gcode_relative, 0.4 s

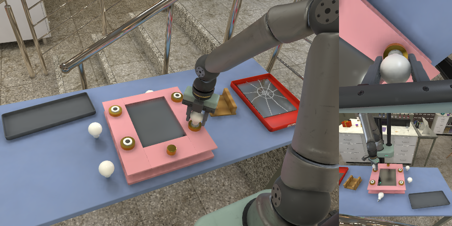R 442 19 962, 0 0 -100, -70 -71 0, 46. Base. Camera -72 414 1626, 62 -34 -71, -41 -91 8

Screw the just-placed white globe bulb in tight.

G91 G1 X-0.2 Y0.7 Z-0.3 A0.0 B0.1 C-49.9 S42.9
